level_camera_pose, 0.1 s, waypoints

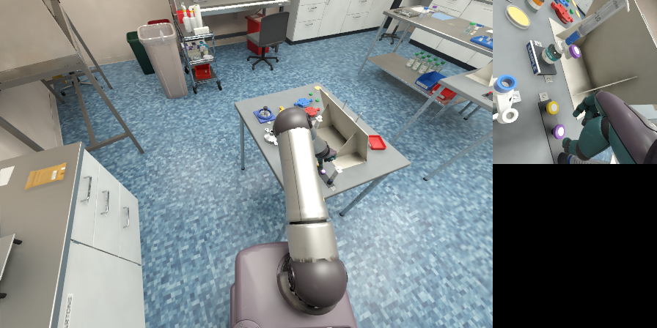R 410 805 596, 25 95 -17, 56 0 83, 26, tips 15 18 124, 15 76 125, 6 44 74, -10 40 66, -21 39 59. Base. Camera 1748, 0 80 59, 100 0 0
R602701399525595483556500583026t500500500i500500500m500500500r500500500l500500500 B500500500

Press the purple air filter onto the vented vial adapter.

R602706399525595483557500582026
